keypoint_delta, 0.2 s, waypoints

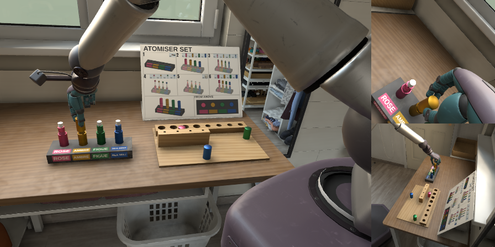R -286 364 662, -2 100 3, -53 -3 85, 18, tips 15 30 124, 24 63 125, 6 63 126, -10 42 56, -22 41 51. Camera 479, 3 47 88, 100 -7 0

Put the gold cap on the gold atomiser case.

R500507500492500513508501487t500502500i500499500m500498500r500500500l500500500
